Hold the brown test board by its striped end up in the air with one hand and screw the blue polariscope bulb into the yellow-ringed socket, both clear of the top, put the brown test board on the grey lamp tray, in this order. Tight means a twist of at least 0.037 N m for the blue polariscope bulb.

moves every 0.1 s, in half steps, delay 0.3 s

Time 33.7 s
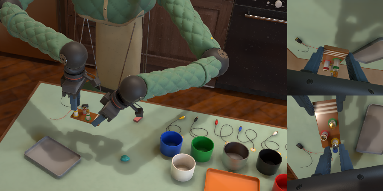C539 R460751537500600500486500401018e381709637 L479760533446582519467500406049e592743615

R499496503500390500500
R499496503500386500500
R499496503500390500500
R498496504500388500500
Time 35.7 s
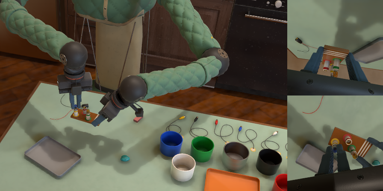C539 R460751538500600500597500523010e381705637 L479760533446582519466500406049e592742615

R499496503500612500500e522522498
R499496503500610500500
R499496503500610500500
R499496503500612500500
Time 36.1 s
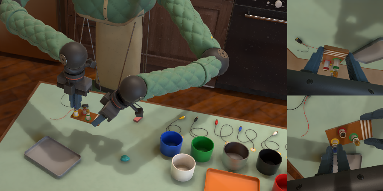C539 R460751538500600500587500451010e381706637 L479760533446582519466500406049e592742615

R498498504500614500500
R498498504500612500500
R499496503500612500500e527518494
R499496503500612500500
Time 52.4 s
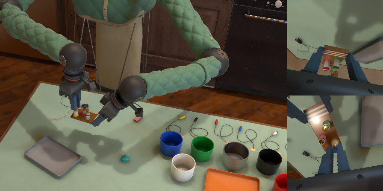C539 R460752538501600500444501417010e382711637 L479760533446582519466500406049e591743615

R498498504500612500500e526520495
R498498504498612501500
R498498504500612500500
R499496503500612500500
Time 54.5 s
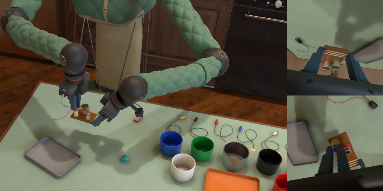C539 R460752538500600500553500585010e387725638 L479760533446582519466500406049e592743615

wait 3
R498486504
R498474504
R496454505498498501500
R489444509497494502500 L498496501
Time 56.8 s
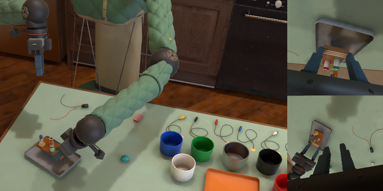C539 R428729553507593464497537593022e342723656 L451772500452582532445500417049e539734596

hold
L500496504
R499496503
hold
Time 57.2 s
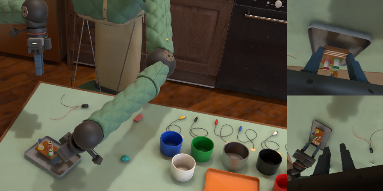C539 R428729553507593463496537593022e341723657 L451775500452582533443500418049e536734595

L499496503
R501498502
hold
hold
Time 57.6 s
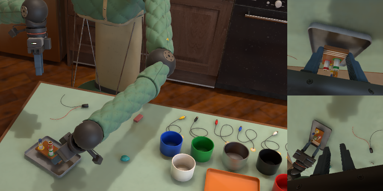C539 R428729553507593463496537593022e341723657 L451775500452582533443500418049e536734595

hold
L499498503
L499502503
L498506504
R499496503 L498506504
L500506504
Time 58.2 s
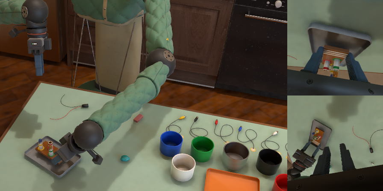C539 R428729553508593463496537593022e341723657 L451775499452582533443500418049e536734595

L500506504
L500506504
L499504503
L499506503
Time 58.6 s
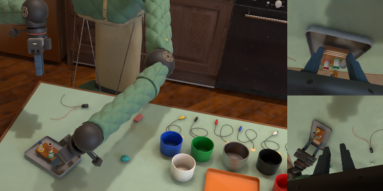C539 R428729553508593463496537593022e341723657 L451777500453582533443500418049e535736596

L498506504
L500494504
hold
hold
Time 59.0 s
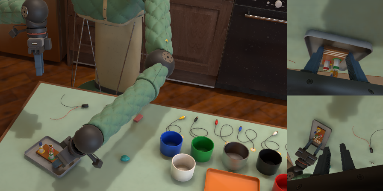C539 R428729553507593463496537593022e341723657 L451779499452581533443500418049e535736596

hold
hold
hold
L498494504500500500510
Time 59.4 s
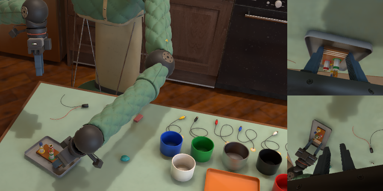C539 R428729553507593463496537593022e341723657 L451779499452582533443500418049e535736596

hold
hold
L499496503
L499492503
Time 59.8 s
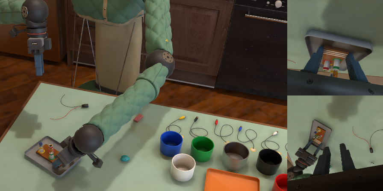C539 R428729553507593463496537593022e341723657 L451779500452582533443500418049e535736596

L501486502
L503472501
L507456500
L512438497
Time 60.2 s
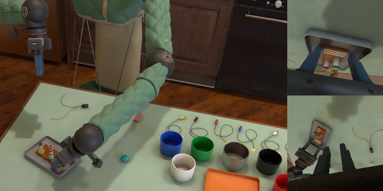C539 R428729553507593463496537593022e341723657 L451778499452582533443500418059e535736596

L518422491
L523412488
L525406487
L521418489
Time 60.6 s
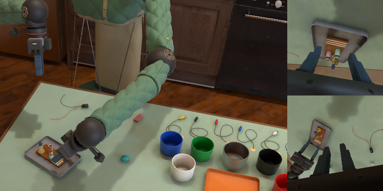C539 R428729553507593463496537593022e341723657 L453769498452582533443500418059e536733595

L515436493
L509462499
hold
L499492503
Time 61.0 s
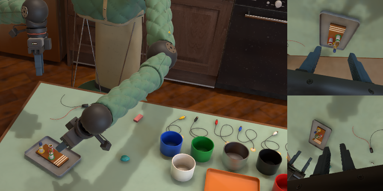C539 R428729553507593463496537593022e341723657 L458752495452582533443500418059e536724593

hold
hold
hold
L499496506
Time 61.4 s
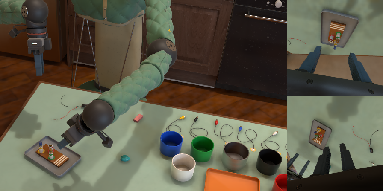C539 R428729553508593463496537593022e341723657 L459749494452582533443500418059e535721592

hold
hold
hold
hold
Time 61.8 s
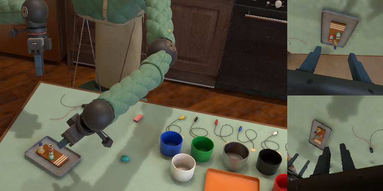C539 R428729553507593463496537593022e341723657 L459749494452582533443500418059e535721592

hold
hold
hold
hold
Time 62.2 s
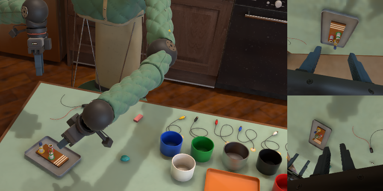C539 R428729553507593463496537593022e341723657 L459749494452582533443500418059e535721592

done
